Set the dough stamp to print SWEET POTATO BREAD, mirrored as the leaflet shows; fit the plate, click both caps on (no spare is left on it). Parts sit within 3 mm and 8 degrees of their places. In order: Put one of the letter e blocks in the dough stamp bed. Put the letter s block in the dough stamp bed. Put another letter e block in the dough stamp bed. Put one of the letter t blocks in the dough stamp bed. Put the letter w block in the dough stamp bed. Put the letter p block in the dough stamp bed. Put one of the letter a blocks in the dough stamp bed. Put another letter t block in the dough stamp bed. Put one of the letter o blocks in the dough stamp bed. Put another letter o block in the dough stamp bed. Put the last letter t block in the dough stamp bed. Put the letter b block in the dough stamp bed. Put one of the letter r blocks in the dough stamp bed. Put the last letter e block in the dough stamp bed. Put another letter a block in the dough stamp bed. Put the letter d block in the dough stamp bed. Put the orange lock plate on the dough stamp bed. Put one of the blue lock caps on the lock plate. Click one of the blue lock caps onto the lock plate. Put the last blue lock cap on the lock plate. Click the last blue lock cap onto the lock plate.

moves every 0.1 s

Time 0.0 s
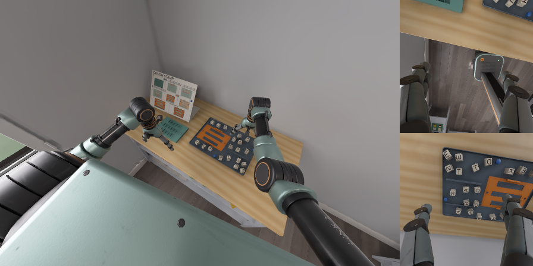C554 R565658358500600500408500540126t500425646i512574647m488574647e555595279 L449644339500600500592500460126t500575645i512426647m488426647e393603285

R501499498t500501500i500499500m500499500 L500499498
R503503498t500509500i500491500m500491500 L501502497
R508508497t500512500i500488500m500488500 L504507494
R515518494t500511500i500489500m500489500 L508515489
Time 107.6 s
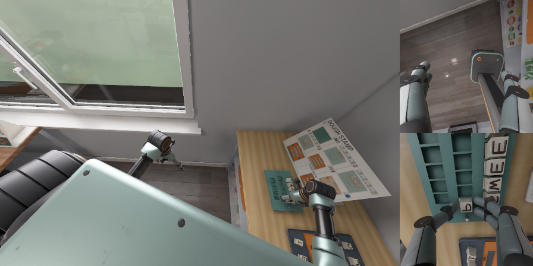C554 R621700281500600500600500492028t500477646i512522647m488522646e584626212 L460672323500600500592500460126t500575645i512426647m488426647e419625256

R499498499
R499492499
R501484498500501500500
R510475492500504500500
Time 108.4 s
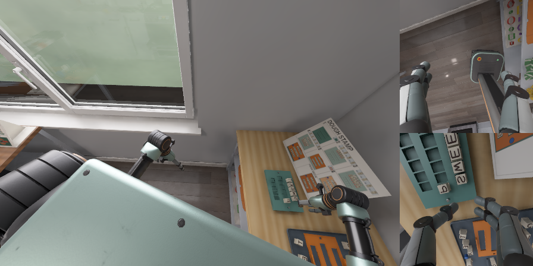C554 R635687270501600500596499473028t500477646i512522647m488522646e596619201 L460672323500600500592500460126t500575645i512426647m488426647e419625256

R544495466500517501500
R543497467501517501500
R542498467500518500500
R543498465500520499500
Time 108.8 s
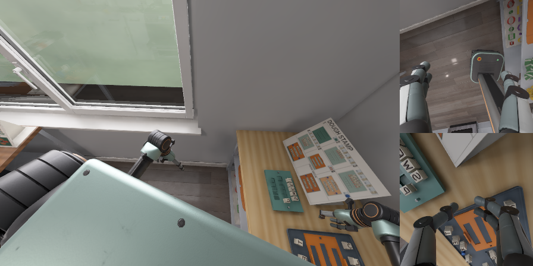C554 R653686256500600500586500449028t500477646i512522647m488522646e608608193 L460672323500600500592500460126t500575645i512426647m488426647e419625256

R542498464500520499500
R538499462500520500500
R535499458500521500500
R529499456500521500500
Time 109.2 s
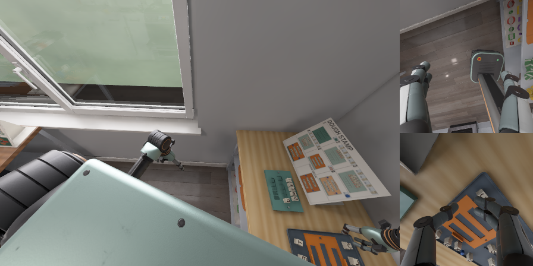C554 R669686239500600500567500426029t500477646i512522647m488522646e615599189 L460672323500600500592500460126t500575645i512426647m488426647e419625256

R525499452500521499500
R518498450500521499500
R512498447500521500500
R506499446500521500500
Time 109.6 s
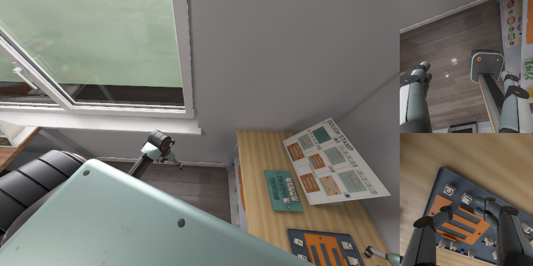C554 R676686218500600500541500409029t500477646i512522647m488522646e619588181 L460672323500600500592500460126t500575645i512426647m488426647e419625257

R501499444500521500500
R495499444500520500500
R492498444500520500500
R490498446500519500500
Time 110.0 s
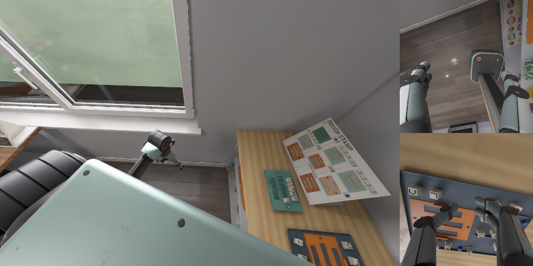C554 R675686195500600500512500401029t500477646i512522647m488522646e621574173 L460672324500600500592500460126t500575645i512426647m488426647e419625257

R490499447500518500500
R489500445500517500500
R490501447500516500500
R491503452500514500500
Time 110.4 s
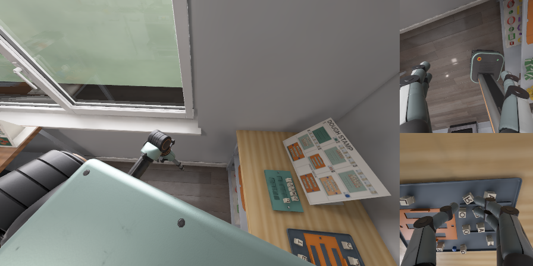C554 R671687172501600500488501401029t500477646i512522647m488522646e622566170 L460672323500600500592500460126t500575645i512426647m488426647e419625257

R492505458500512500500
R493507467500508500500
R494508475499506500500
R496508485499504500500
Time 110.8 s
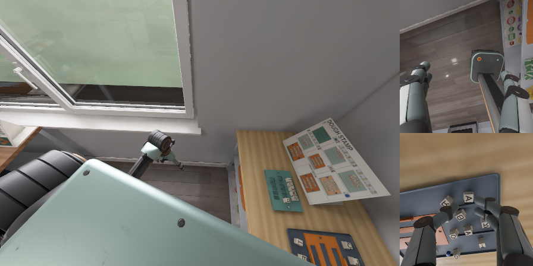C554 R669691159501600500476500403029t500477646i512522647m488522646e616572165 L460672324500600500592500460126t500575645i512426647m488426647e419625257

R497507493500502500500
R498504498500501500500
hold
R499499500
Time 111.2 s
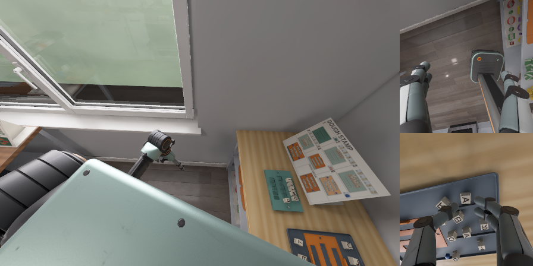C554 R668693158500600500475500403029t500477646i512522647m488522646e614576164 L460672324500600500592500460126t500575645i512426647m488426647e419625257

R499499500
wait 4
R499498501
hold
hold
R498499500
hold
R499501501
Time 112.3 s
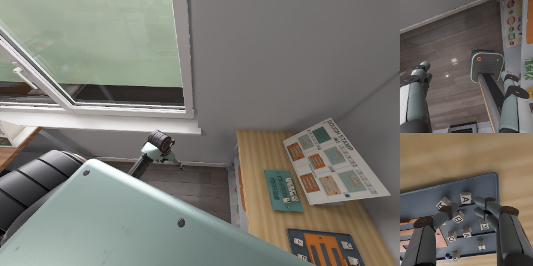C554 R668693158500600500475500403029t500477646i512522647m488522646e614575164 L460672324500600500592500460126t500575645i512426647m488426647e419625257

R499505501
R499510501
R499515500500499500500
R499516500
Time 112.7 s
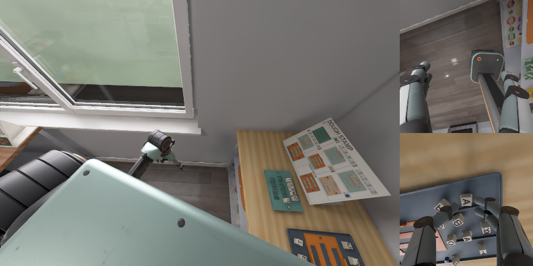C554 R668697159500600500476500403029t500477646i512522647m488522646e612582166 L460672324500600500592500460126t500575645i512426647m488426647e419625257

R498513500
R499509500
R498506500
R499503501
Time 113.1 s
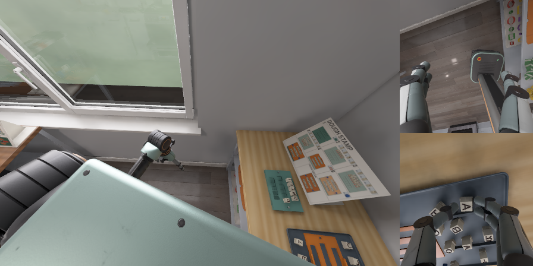C554 R668702159500600500476500403029t500477646i512522647m488522646e610589169 L460672324500600500592500460126t500575645i512426647m488426647e419625257

hold
R499499500
hold
hold
R500498500
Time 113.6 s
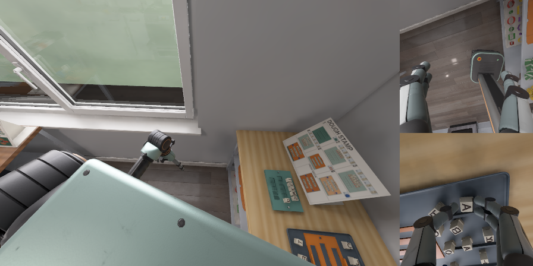C554 R668702159500600500476500403029t500477646i512522647m488522646e610590169 L460672324500600500592500460126t500575645i512426647m488426647e419625257

hold
R500499500
hold
hold
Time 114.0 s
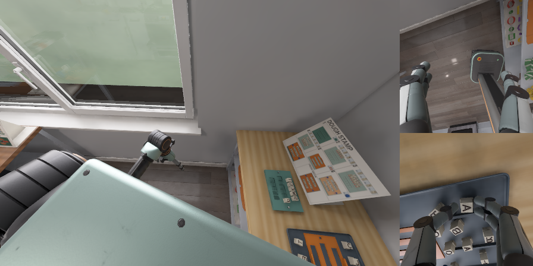C554 R668702159500600500476500403029t500477646i512522647m488522646e610590170 L460672324500600500592500460126t500575645i512426647m488426647e419625257

hold
Rt500506500i500495500m500495500
hold
Ri500495500
Rt500504498i500497499
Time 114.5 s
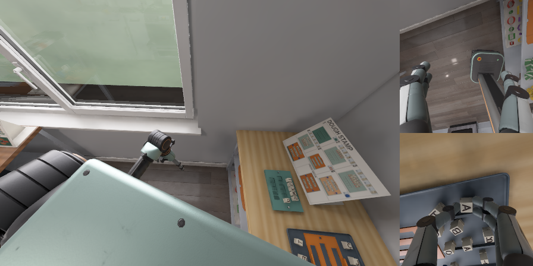C554 R668702159500600500476500403020t500481646i512519647m488518647e610590170 L460672324500600500592500460126t500575645i512426647m488426647e419625257

R499494500t500507497i500495498m500495498
R500487500t500509497i500493498m500494498
R501478502500499500500t500508497
R501470508500497500500t500509497i500493498m500493498
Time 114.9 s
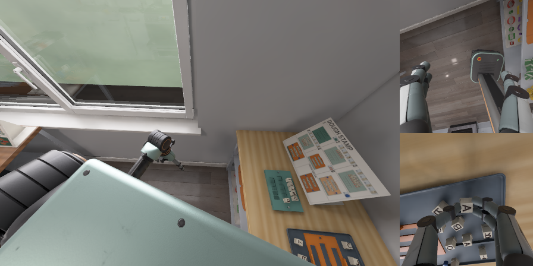C554 R669698159500600500476500403018t500483645i512518647m488518646e612583166 L460672324500600500592500460126t500575645i512426647m488426647e419625257

R501468517500494500500
R502475533500491500500t500508497
R504483547500488500500t500507497m500494498
R506490555500486501500i500494498
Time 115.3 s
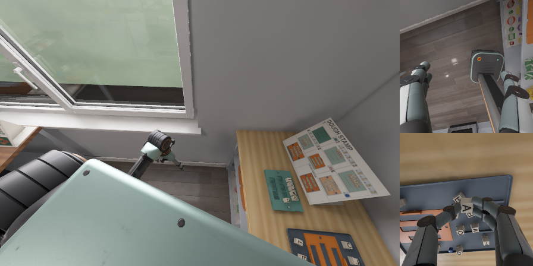C554 R670687172501600500489500401017t500483645i512518647m488517646e622566170 L460672324500600500592500460126t500575645i512426647m488426647e419625257

R506495554500485501500t500507498
R505497554501484500500
R502498552501484500500i500493498
R497499553501482500500
